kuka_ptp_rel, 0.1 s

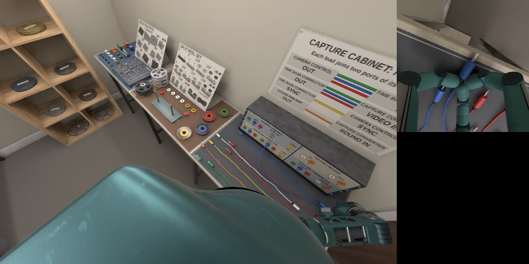R joints 44 37 54 25 -60 140, 508 -359 860, 0 0 -100, -98 17 0, 3, tips 0 -15 136, 10 6 135, -2 1 136. Torso joints 732. Base. Camera 81 48 1614, 40 37 -84, 68 -73 0

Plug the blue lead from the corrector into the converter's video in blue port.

PTP_REL {A1 -0.17, A2 -2.10, A3 4.65, A4 -0.31, A5 -0.48, A6 0.40}
GRIP(0.0)
SET_index({index_x -1.0, index_y -0.1, index_z -0.2})
